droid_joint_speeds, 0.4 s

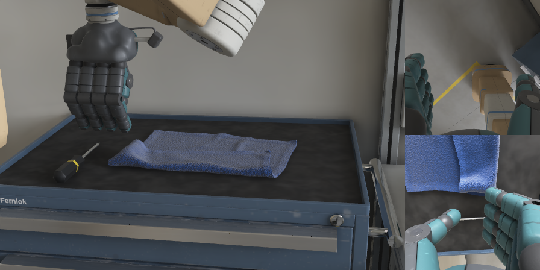R joints 6 55 101 55 -102 -118, 412 -497 94, 0 -1 -100, -63 78 -1, 42, tips 0 -35 180, 43 32 184, 14 32 184, -14 32 184, -43 32 184. L joints 49 13 57 15 -105 97, 653 242 98, 0 0 -100, 0 -100 0, 156, tips 0 97 180, 43 -93 183, 14 -93 183, -14 -93 183, -43 -93 183. Torso joints 728. Camera -586 -41 407, 79 -53 -32, -56 -82 -3

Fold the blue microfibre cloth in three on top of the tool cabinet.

[0.23, 0.13, -0.66, 0.12, 0.10, -0.92, 0.73, 0.000, 0.000, 0.000, 0.000, 0.000, 0.000, 0.000, 0.000, 0.000, 0.000, 0.000, 0.000, 0.000, 0.000, 0.000, 0.00, 0.00, 0.01, 0.00, 0.00, 0.00, 0.00, 0.000, 0.000, 0.000, 0.000, 0.000, 0.000, 0.000, 0.000, 0.000, 0.000, 0.000, 0.000, 0.000, 0.000, 0.000, 0.000]
